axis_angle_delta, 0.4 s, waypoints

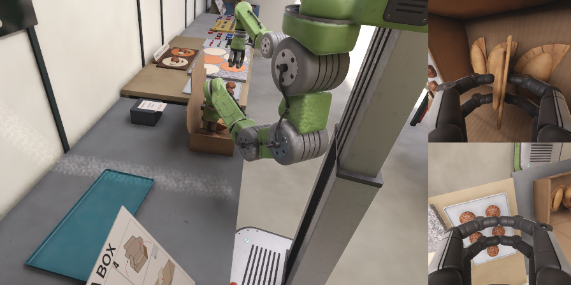R 404 -545 193, 0 14 -99, 2 99 14, 0, tips 19 -7 130, 18 6 131, -18 6 130, -18 -7 130. L 412 -231 48, 18 -47 -86, -11 86 -50, 16, tips 19 17 130, 18 -16 129, -18 -15 129, -18 15 129. Base. Camera 95 776 697, 23 -78 -58, -94 -32 7

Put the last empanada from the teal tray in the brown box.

right thumb: 0.0 0.2 0.0; index: 0.0 -0.2 -0.2; middle: 0.0 -0.3 -0.1; ring: 0.0 0.2 -0.1
left position: -0.1 0.4 -0.3; rotation: 0.89 0.39 0.23 0.2; gripper: 0.1; thumb: 0.0 -0.2 0.0; index: 0.0 0.2 -0.1; middle: 0.0 0.1 0.0; ring: 0.0 -0.1 0.0
base: 0.0 0.0 0.0
